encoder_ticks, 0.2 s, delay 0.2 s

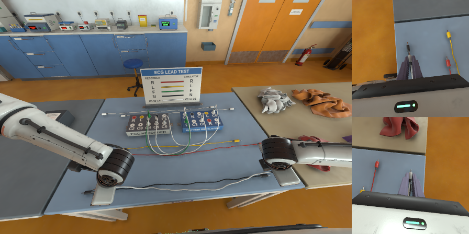R joints 88 72 -121 135 50 -99 -18, 295 -424 40, 6 -55 -83, -100 0 -7, 11. L joints 100 26 -132 132 78 -89 19, 285 265 40, 5 55 -84, 100 2 7, 11. Torso joints 365. Base. Head -4 46. Camera 151 -6 535, 70 -5 -72, -7 -100 0
3047,2865,674,3587,2615,927,1841,11,3187,2345,551,3550,2931,1030,2260,11,365,0,0,2048,2000,2569

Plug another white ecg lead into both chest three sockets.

3097,2787,784,3615,2743,953,1941,0,3249,2690,610,3628,2798,1017,2054,0,364,0,0,2048,2000,2568
